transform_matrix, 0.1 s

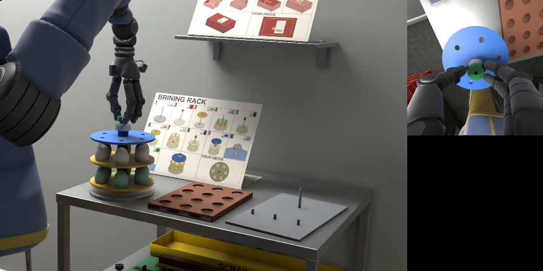R 547 231 1044, -1 -1 -100, 14 -99 1, 38, tips 0 -31 177, 15 29 178, -15 30 178. Base. Camera -305 -1405 1358, 56 80 -20, 82 -57 4
matrix: 0.990 0.141 -0.006 0.547 0.141 -0.990 -0.011 0.231 -0.007 0.010 -1.000 1.044; gripper: 0.038; thumb: 0.000 -0.031 0.177; index: 0.015 0.029 0.178; middle: -0.015 0.030 0.178
base: 0.000 0.000 0.000

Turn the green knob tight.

matrix: 0.823 0.568 -0.001 0.546 0.568 -0.823 -0.012 0.233 -0.008 0.009 -1.000 1.045; thumb: 0.000 -0.030 0.177; middle: -0.015 0.029 0.178
